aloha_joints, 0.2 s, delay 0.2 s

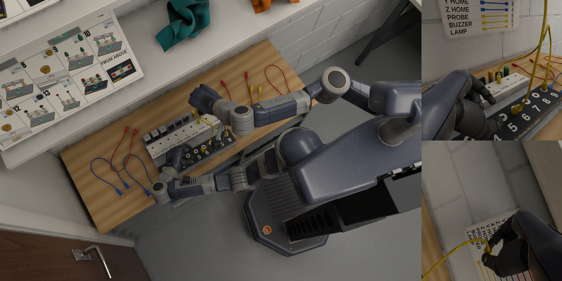R joints -61 98 -91 32 39 -73 43, 368 422 401, 51 -6 -86, 59 75 30, 2, tips 15 35 124, 16 58 125, 7 45 63, -10 43 56, -22 41 51. L joints 80 30 2 54 60 -113 -69, 296 488 86, 21 -64 -74, -94 7 -32, 11, tips 15 -29 124, 15 -66 125, 7 -44 74, -10 -40 66, -22 -39 60. Torso joints 639. Base. Camera -116 538 1444, 31 -10 -95, -30 -96 1
[1.391, 0.521, 0.037, 0.938, 1.048, -1.970, -1.204, 0.12, 0.015, -0.029, 0.124, 0.015, -0.066, 0.125, 0.007, -0.044, 0.074, -0.010, -0.040, 0.066, -0.022, -0.039, 0.060, -1.065, 1.710, -1.589, 0.567, 0.689, -1.271, 0.751, 0.02, 0.015, 0.035, 0.124, 0.016, 0.058, 0.125, 0.007, 0.045, 0.063, -0.010, 0.043, 0.056, -0.022, 0.041, 0.051, 0.639, 0.000, 0.000, 0.000]

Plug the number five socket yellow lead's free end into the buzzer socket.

[1.484, 0.573, -0.236, 0.741, 1.278, -2.018, -1.439, 0.12, 0.015, -0.029, 0.124, 0.015, -0.066, 0.125, 0.006, -0.043, 0.074, -0.010, -0.040, 0.065, -0.021, -0.039, 0.060, -1.065, 1.712, -1.588, 0.567, 0.690, -1.273, 0.750, 0.00, 0.016, 0.051, 0.118, 0.019, 0.041, 0.119, 0.007, 0.045, 0.064, -0.011, 0.043, 0.055, -0.021, 0.041, 0.051, 0.638, 0.000, 0.000, 0.000]
